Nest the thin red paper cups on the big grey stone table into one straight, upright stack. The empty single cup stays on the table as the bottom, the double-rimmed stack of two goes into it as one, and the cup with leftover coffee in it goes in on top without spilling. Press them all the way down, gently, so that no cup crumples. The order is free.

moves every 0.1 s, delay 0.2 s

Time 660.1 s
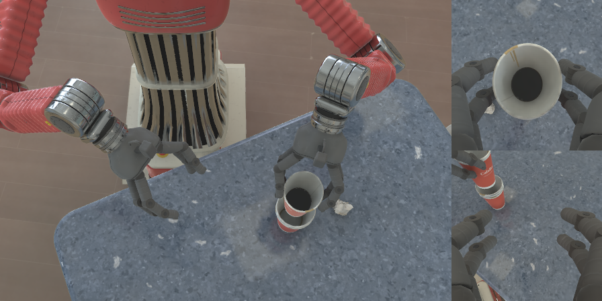C567 R486705314568563462452500412079t518452647i518548647m482547647r482452647e388717367 L544717315481580443405500531067t518543647i518460646m482464647r482538646e592725397

L501517500499500500500i500503500m500504499
L500520500
L500519500499500500500
L500516500
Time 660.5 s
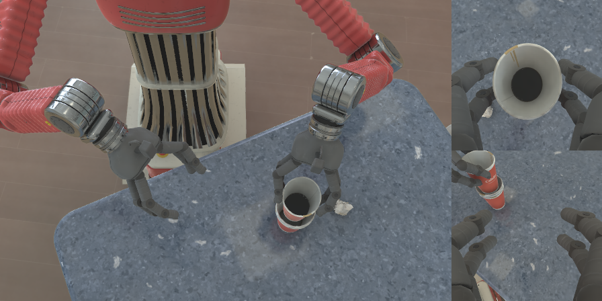C567 R486705314568563462452500412079t518452647i518548647m482547647r482452647e388717367 L544725315481579442405500531067t518543647i518460646m482464646r482538646e593729401

L500512501499500500500
L500508501
L500503500i500502500m500503500r500496500
L500501500i500501500m500501500r500499500
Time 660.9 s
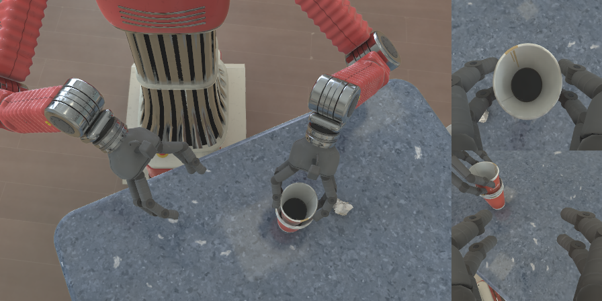C567 R486705314568563462452500412079t518452647i518548647m482547647r482452647e388717367 L544731315481578441405500531066t518543647i518460646m482464646r482538646e594732404

L500499501t500501500i500499500m500499500r500501500
hold
Lt500502500i500499500m500499500r500501500
Li500498500m500499500r500501500
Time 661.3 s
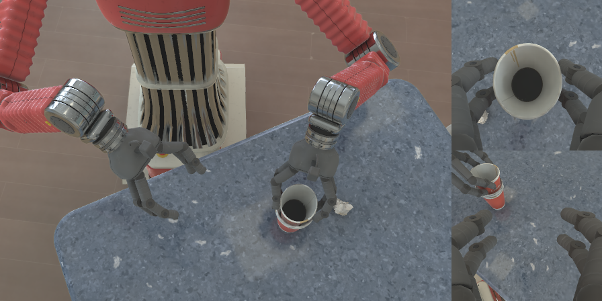C567 R486705314568563462452500412079t518452647i518548647m482547647r482452647e388717367 L544732315481578441405500531068t518544647i518459646m482463646r482539646e594733404

Lt500503500i500497500m500497500r500503500
Lt500506500i500493500m500491500r500508500
Lt500509500i500490500m500486500r500512500
Lt500510500i500489500m500486500r500512500
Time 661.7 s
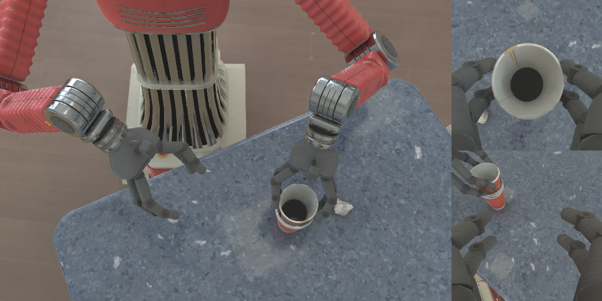C567 R486705314568563462452500412079t518452647i518548647m482547647r482452647e388717367 L544732315481578441405500531075t518547647i518456646m482460646r482542647e594733404

Lt500506500
Lt500501500
hold
hold
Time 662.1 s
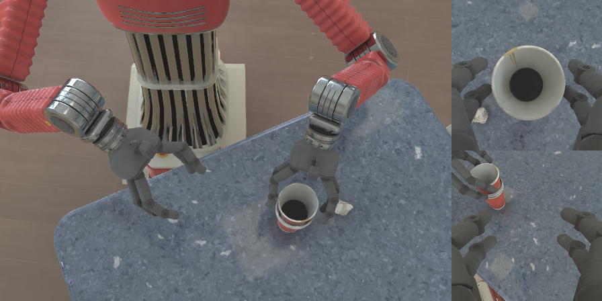C567 R486705314568563462452500412079t518452647i518548647m482547647r482452647e388717367 L544732315481578441405500531094t518556647i518446647m482446646r482554647e594732404

hold
hold
L500494501
L500488501
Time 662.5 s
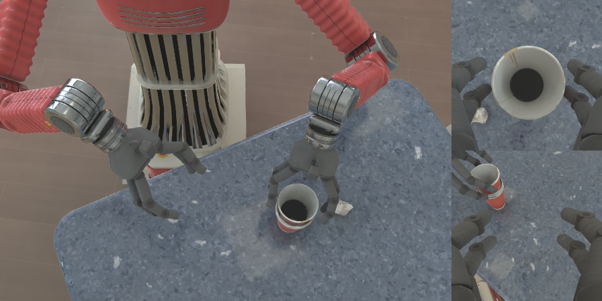C567 R486705314568563462452500412079t518452647i518548647m482547647r482452647e388717367 L544732315481578441405500531093t518555647i518446646m482446646r482554647e594732404

L499479500498500500500
L499473499497500501500t500495500i500502500m500502500r500498500
L499476498493500503500t500492500i500506500m500506500r500495500
L498485496489500504500t500490500i500509500m500509500r500491500
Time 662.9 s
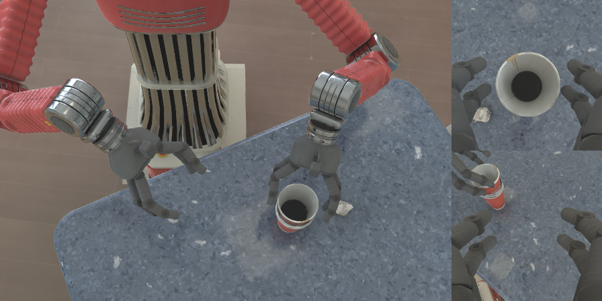C567 R486705314568563462452500412079t518452647i518548647m482547647r482452647e388717367 L544723314480576438405500531090t518552647i518446646m482447646r482553647e593730402

L498493496489500504500t500491500i500511500m500511500r500489500
L498496497492500503500i500511500m500511500r500489500
L499498499496500501500t500496500i500511500m500511500r500489500
L499499500498500500500t500496500i500511500m500512500r500489500
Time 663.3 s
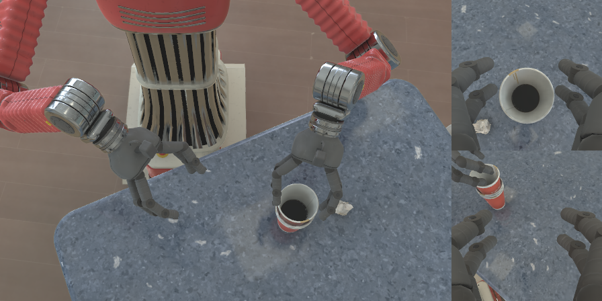C567 R486705314568563462452500412079t518452647i518548647m482547647r482452647e388717367 L543720312477567429405500531069t518542647i518457646m482458646r482543647e594733405

Lt500494500i500511500m500510500r500489500
Lt500492500i500505500m500505500r500495500
Lt500495500i500504500m500503500r500496500
Lt500495500m500502500
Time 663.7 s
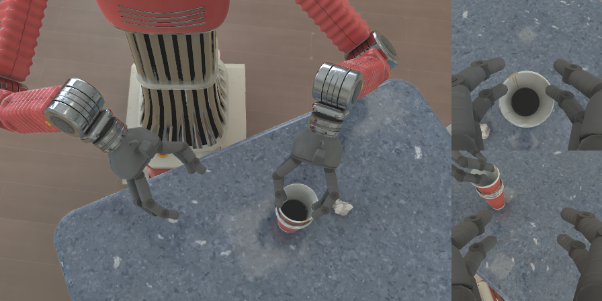C567 R486705314568563462452500412079t518452647i518548647m482547647r482452647e388717367 L543720312477566428405500531050t518535647i518469647m482469646r482531647e594733405

L500500501t500498500i500502500m500502500r500498500
L500502501t500494499i500508499m500508499r500492499
L500504501t500497500i500501500m500501500r500499500
L500506502t500498500i500499500m500499500r500501500
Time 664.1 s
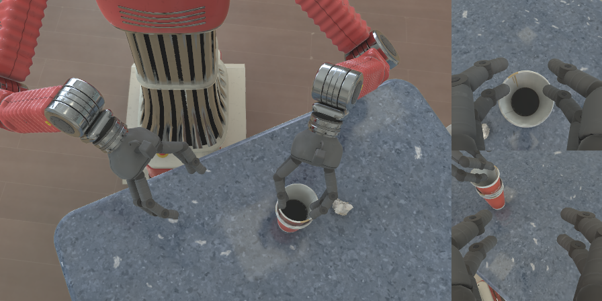C567 R486705314568563462452500412079t518452647i518548647m482547647r482452647e388717367 L543721312477566428405500531043t518531647i518472646m482472646r482528647e594734406

L500507502e503501507
L500508501
L500509501
L500509501
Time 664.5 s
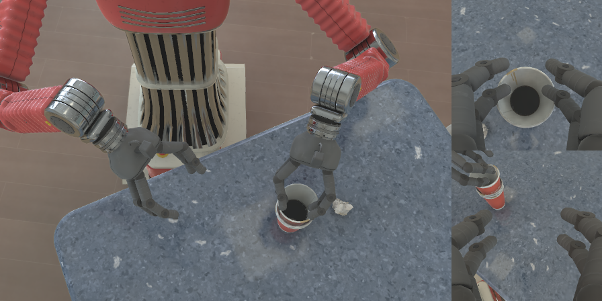C567 R487705314568563462452500412079t518452647i518548647m482547647r482452647e388717367 L543725312477566428405500531041t518529647i518471646m482472646r482528646e594735408

L500510501
L500510501
L500510500r500501500
L500510500
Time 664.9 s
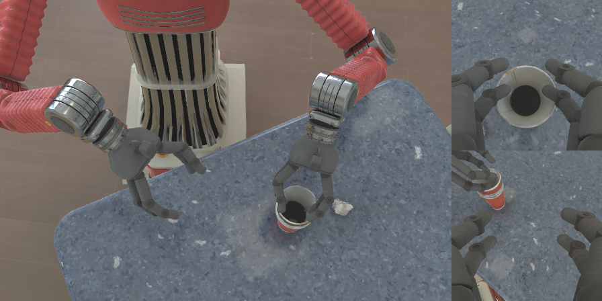C567 R486705314568563462452500412079t518452647i518548647m482547647r482452647e388717367 L543729312477566428405500531042t518529647i518471646m482472646r482528646e594737411

L500508501m500499501
L500506501
L500505501m500498501r500502501
hold
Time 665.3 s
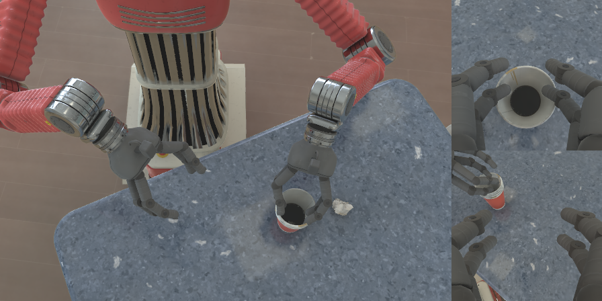C567 R486705314568563462452500412079t518452647i518548647m482547647r482452647e388717367 L543733312477565428405500531042t518529647i518471646m482472647r482527646e594738412

Lr500503501
Lm500497500r500504501
hold
L500500500r500505501
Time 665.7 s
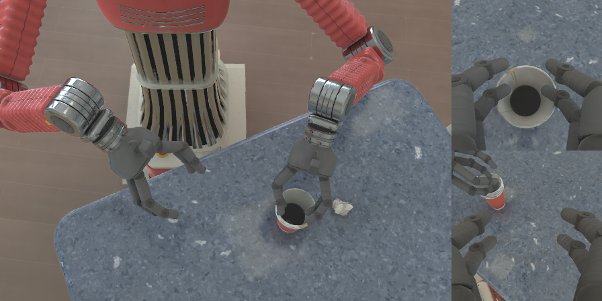C567 R486705314568563462452500412079t518452647i518548647m482547647r482452647e388717367 L543733312477565428405500531042t518529647i518471646m482472647r482527646e594738413

L500495501m500496500
L501485503r500505501
L502473507m500496501r500504501
L505466516t500504500i500496500m500496500r500503500
